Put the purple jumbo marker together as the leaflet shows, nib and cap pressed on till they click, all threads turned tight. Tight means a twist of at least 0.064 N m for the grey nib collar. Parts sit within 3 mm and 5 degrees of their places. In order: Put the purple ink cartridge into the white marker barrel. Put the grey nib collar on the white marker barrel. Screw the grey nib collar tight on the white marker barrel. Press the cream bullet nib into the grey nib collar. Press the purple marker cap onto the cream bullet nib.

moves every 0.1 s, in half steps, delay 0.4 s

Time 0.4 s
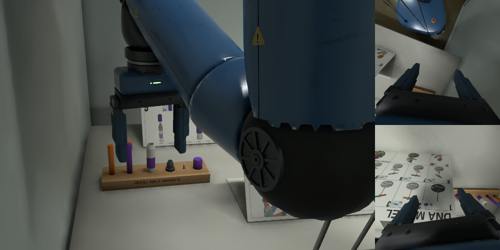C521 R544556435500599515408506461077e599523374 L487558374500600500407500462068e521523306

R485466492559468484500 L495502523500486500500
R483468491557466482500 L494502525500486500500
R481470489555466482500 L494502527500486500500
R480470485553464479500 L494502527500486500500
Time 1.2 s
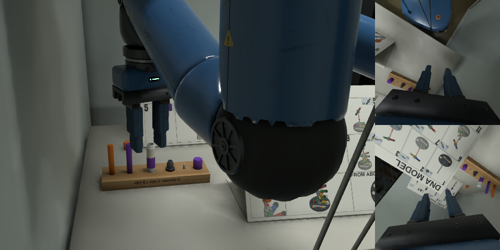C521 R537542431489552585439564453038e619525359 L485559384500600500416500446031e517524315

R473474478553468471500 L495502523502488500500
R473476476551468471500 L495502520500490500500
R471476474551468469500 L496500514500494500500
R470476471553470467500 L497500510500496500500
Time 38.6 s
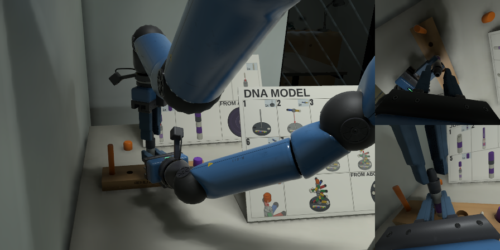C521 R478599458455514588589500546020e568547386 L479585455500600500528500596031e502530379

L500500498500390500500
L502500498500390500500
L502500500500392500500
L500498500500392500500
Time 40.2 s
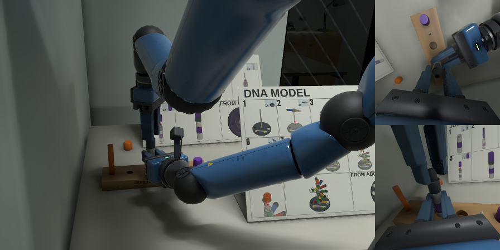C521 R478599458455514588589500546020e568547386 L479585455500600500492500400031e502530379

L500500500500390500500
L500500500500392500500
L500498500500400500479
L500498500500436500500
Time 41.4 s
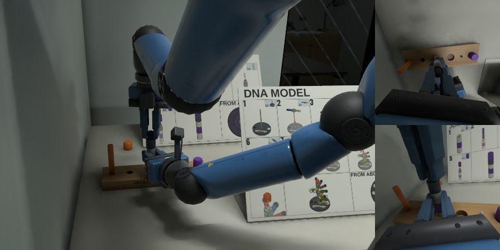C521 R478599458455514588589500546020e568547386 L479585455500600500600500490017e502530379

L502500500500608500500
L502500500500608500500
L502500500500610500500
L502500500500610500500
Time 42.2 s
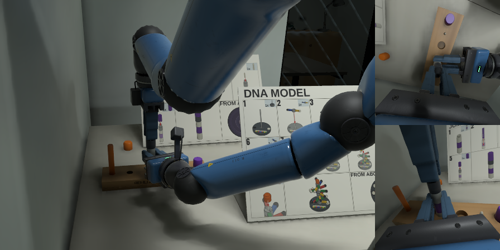C521 R478599458455514588589500546020e568547386 L479585455499600500507500400017e502530379

L502500500500608500500
L502500500500608500500
L502500498500610498500
L502500498500610498500
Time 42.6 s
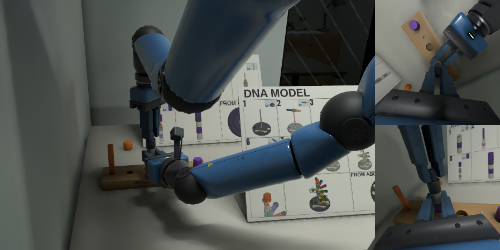C521 R478599458455514588589500546020e568547386 L479585455500600500430500428017e502530379

L502500500500608500500
L502500500500608500500
L502500500500610500500
L500500500500610500500
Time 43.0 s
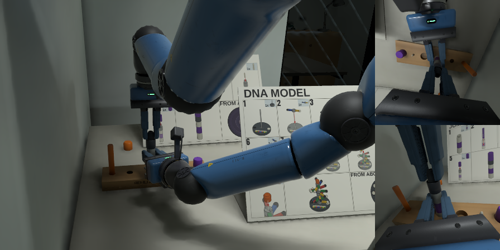C521 R478599458455514588589500546020e568547386 L479586455500600500400500503017e502530379

L500500498500608500500
L500500498500610500500
L500500498500610500500
L500500500500610500500
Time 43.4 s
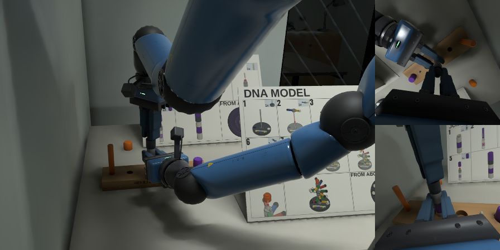C521 R478599458455514588589500545020e568547386 L479586456500600500435500576017e502530379

L500500500500602500500
L500500500500564500500
L500500500500522500514
L500498500500506500500
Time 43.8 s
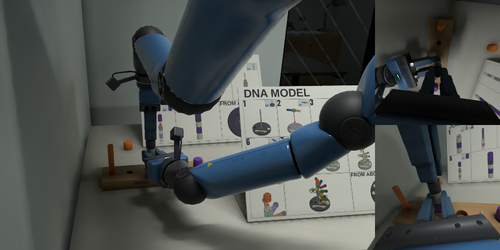C521 R478599458455514588589500545020e568547386 L479586455500600500513500599017e502530379

L500498500500504500500
hold
hold
hold
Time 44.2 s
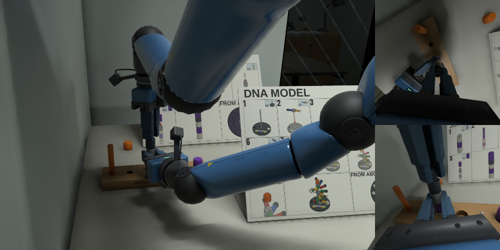C521 R478599458455514588589500546020e568547386 L479586455500600500541500591016e502530379

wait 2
L500490500500478500500
L502482500500452500500
L508474501500428500500
L516474502500412500500
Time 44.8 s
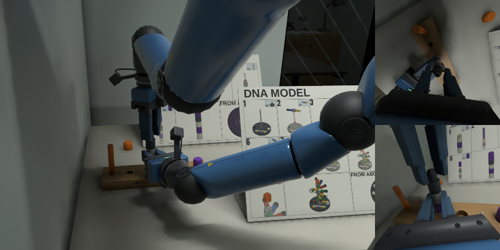C521 R478599458455514588589500546020e568547386 L479585455500600500542500591031e502530379

L528482504500404500500
L536494505498404500500
L537500507498404500500
L537500507500402500500
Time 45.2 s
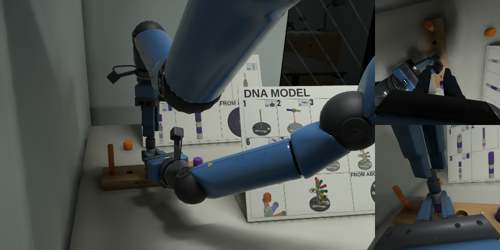C521 R478599458455514588589500546020e568547386 L480581456500600500501500600031e503530379

L537500507500402500500
L537500507500404500500
L535504507500404500500
L536510505500402500500
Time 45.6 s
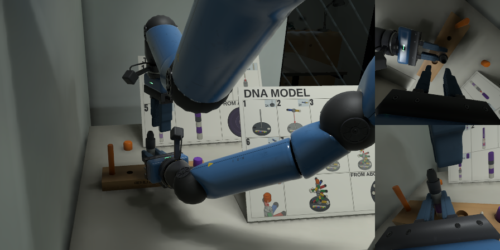C521 R478599458455514588589500546020e568547386 L488580457500600500433500574031e506530380

L530518504500402500500
L524526503500404500489
L516532502500404498500
L508536501502404498500
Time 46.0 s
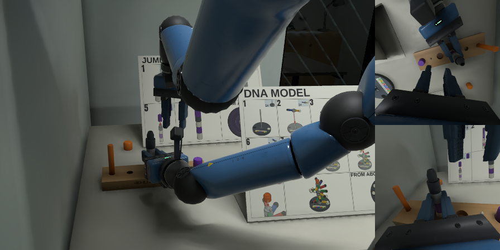C521 R478599458455514588589500546020e568547386 L496581459500600500400500509031e510530381

L502536500502402500500
L502536500500402500500
L500536500500404500500
L500536500500408500500
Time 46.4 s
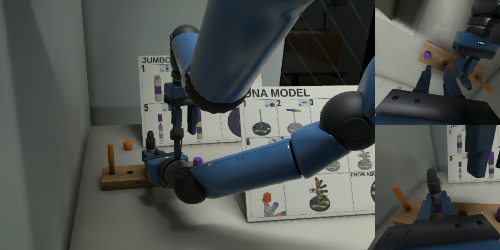C521 R478599458455514588589500546020e568547386 L500587460500600500420500439031e512531380

L500530500500422500500
L500522500502440500500
L500512500502468500500
L500502500500490500500
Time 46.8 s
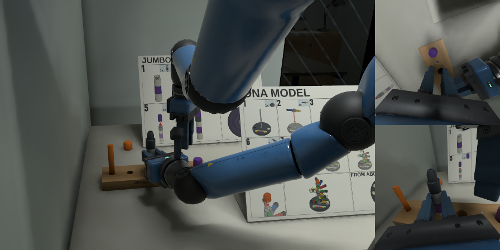C521 R478599458455514588589500546020e568547386 L501595460500600500482500402020e512530381

hold
hold
L500510500
L498520500
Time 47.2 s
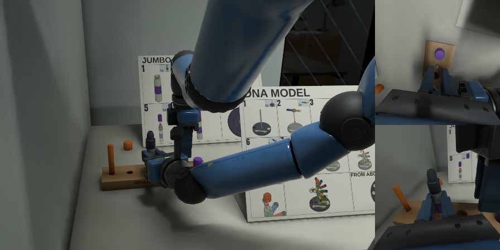C521 R478599458455514588589500546020e568547386 L501600460500600500519500402020e512530381

L498528500
L500530500
L500528500
L500522500
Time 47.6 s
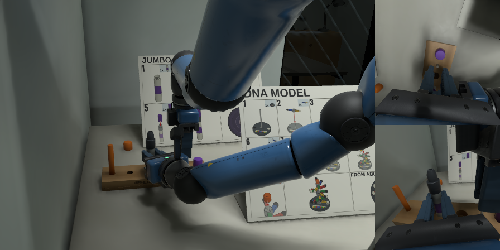C521 R478599458455514588589500546020e568547386 L501601460500600500519500402020e512529382

hold
hold
L500500500
L500500500500500500480
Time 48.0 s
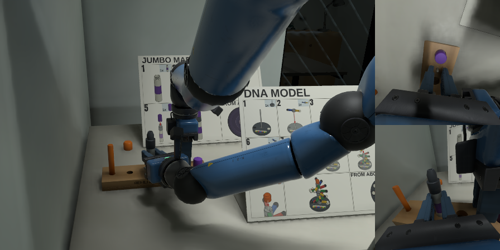C521 R478599458455514588589500546020e568547386 L500607460500600500519500402020e511527384

hold
hold
hold
hold
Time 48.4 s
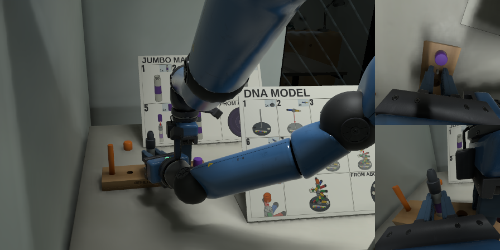C521 R478599458455514588589500546020e568547386 L500608460500600500519500402020e511527384

hold
hold
hold
L500492500
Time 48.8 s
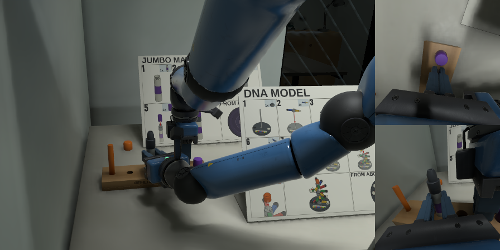C521 R478599458455514588589500546020e568547386 L500608460500600500519500402004e511527384

L500482500
L500468500
L500454498
L500440498
L500430500
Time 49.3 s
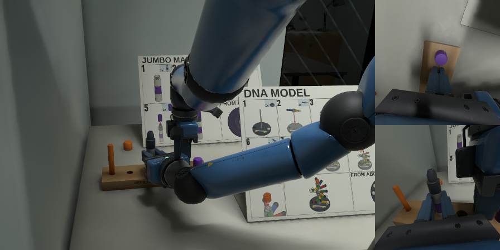C521 R478599458455514588589500546020e568547386 L500606460500600500519500402004e511528383

L500418500
L498410500
L480418497
L459434492
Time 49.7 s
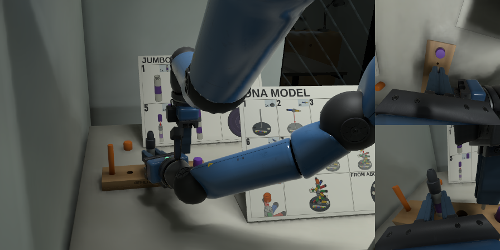C521 R478599458455514588589500546020e568547386 L500593460500600501519501402004e512531380

L437462489
L425488485
L431500486
L445500490
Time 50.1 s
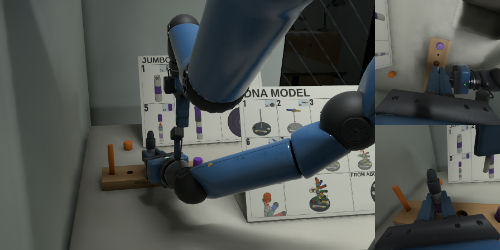C521 R478599458455514588589500546020e568547386 L496576459500600500519500402004e510530381

L464502495
L480504497
hold
L498500500
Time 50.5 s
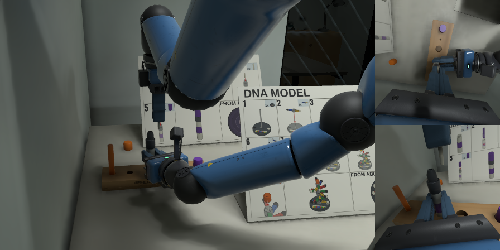C521 R478599458455514588589500546020e568547386 L481574456500600500519500402004e503529380

hold
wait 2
L502500498
L502502498
L502506500
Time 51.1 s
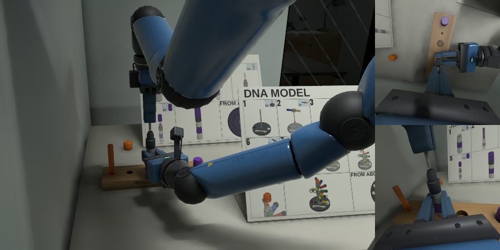C521 R478599458455514588589500546020e568547386 L478575456500600500519500402004e501528380

L500506500
L500506500
L500508500
L500508500
L500508500
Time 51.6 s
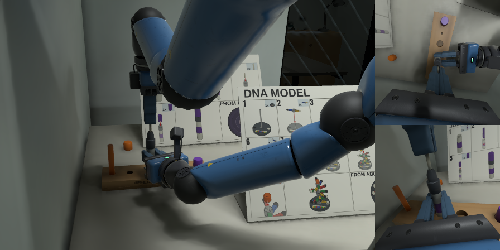C521 R478599458455514588589500546020e568547386 L479576456500600500519500402004e502529380

L500508500
L500510500
L500510500
L500506500
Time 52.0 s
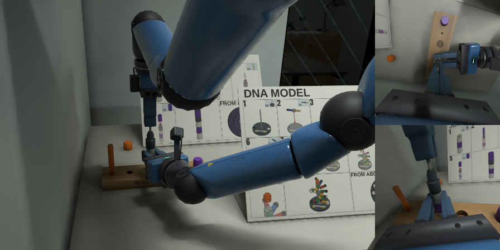C521 R478599458455514588589500546020e568547386 L479578456500600500519500402004e502529380

hold
hold
L500502500
L500508500
